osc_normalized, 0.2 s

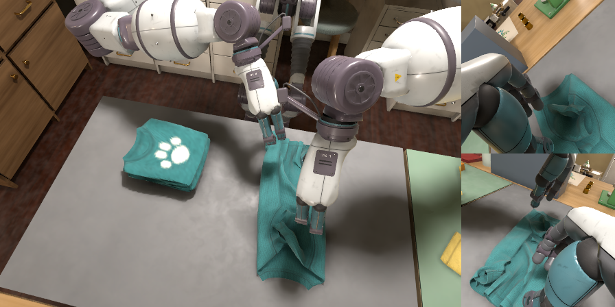R 632 17 113, 0 36 -93, 98 20 8, 44, tips 21 26 153, 30 90 155, 6 90 154. L 828 107 136, 0 16 -99, -100 8 1, 44, tips 21 -26 153, 30 -90 155, 6 -90 154. Base. Camera 1061 -14 694, -49 -10 -87, -19 98 0

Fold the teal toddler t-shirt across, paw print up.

[0.001, -0.003, -0.019, -0.059, -0.010, 0.021, 0.27, 0.000, 0.000, 0.000, 0.000, 0.000, 0.000, 0.000, 0.000, 0.000, -0.104, 0.109, 0.008, -0.092, 0.009, -0.049, 0.26, 0.000, 0.000, 0.000, 0.000, 0.000, 0.000, 0.000, 0.000, 0.000, 0.000, 0.000, 0.000]
